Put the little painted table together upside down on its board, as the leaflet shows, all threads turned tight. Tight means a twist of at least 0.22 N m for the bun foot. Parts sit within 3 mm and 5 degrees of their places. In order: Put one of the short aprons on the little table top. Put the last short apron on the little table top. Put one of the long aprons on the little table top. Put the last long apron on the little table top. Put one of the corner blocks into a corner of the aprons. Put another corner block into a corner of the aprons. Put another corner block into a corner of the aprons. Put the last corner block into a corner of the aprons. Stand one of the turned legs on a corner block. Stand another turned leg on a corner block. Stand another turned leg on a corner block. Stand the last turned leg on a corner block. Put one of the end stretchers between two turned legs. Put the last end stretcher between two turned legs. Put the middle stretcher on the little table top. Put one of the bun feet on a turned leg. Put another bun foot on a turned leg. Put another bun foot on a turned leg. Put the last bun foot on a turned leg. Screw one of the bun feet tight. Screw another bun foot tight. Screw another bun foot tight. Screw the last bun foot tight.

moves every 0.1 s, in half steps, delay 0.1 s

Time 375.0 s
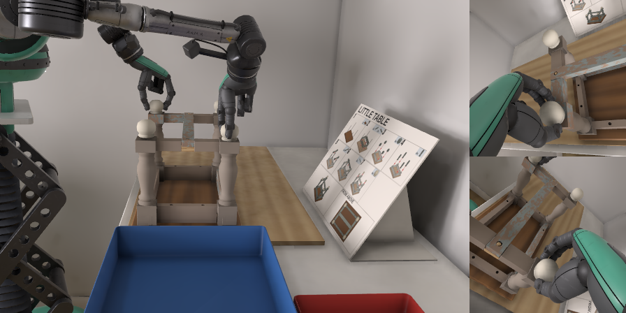C516 R499552488499600500489500599031t516524624i524569626m506572625r490540559l479540554e429495433 L449553556500600500409500459032t517478624i524430626m506431625r490460560l479460554e399488626

Lt497486497i499510498r500499498l500499498
hold
R503496501500498500500t500506499i499497499m500496499 L502498504500496500500t499492499i499505499m500503499
R503498501500494500500t499500500i500499500m500499500 L502498504500492500500t501500500i499500500m500501500r500500501l500500501
R503498501499468498500t500499500i500501500m500501500l500500501 L501498502500468500500t501501500i500499500m500499500
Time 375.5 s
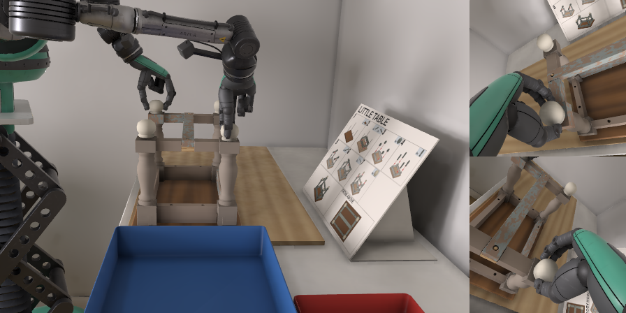C516 R499552488500600500494500600031t516524624i524569625m506572625r490541557l478541552e428495432 L449553556500600500407500464032t516478625i525430626m507431625r490459557l478459552e398488627

R503498497497424499500t499499500i500502500m500502500 L501498502500428500500t501501500i500498500m500498500
R503502497498394501500t499498500i500502500m500503500 L500500500498398501500t500501500i500498500m500497500e539516422
R503502497498384501500t499498500i500502500m500503500e578482587 L501502497499388503500t500502500i500497500m500496500e536512415
R503500497498382501500t500497500i500503500 L501500497501388502500t500503500i500496500m500496500
R504496498498382501500t500497500i500504500m500500499r500500502l500499501 L498496496501388502500e520510425
